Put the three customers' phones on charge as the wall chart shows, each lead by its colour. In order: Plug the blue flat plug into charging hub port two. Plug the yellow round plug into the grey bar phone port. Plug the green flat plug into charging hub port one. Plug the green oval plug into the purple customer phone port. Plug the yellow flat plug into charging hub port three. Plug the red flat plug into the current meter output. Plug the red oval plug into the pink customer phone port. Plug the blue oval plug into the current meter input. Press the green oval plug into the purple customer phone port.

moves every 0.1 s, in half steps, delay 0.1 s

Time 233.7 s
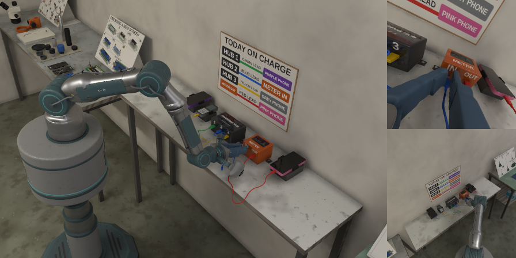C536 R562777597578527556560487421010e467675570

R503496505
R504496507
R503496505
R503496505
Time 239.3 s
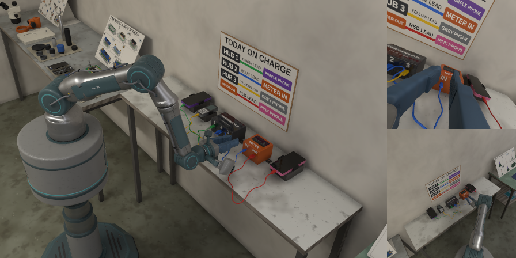C536 R551760589581511558559488420024e461666563

R470500545498496501500
R458504565499494503500
R451506578499492503500
R447506584498490501500
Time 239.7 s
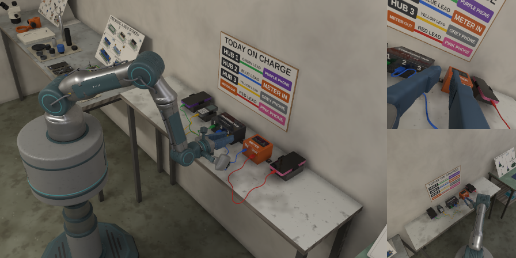C536 R544761600579513561562488422024e462663569

R444506586499490503500
R445506585499490503500
R445504585499490503500
R445506585499490503500
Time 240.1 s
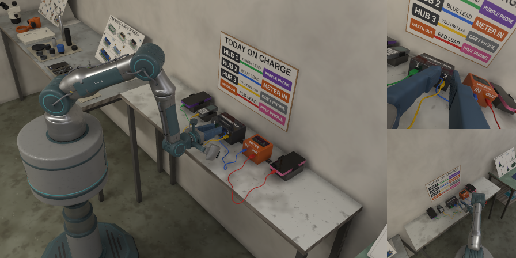C536 R532763618574515566567488427024e462660579

R444506586497490504500
R444506586496490502500
R444506586498490501500
R445506585499490503500
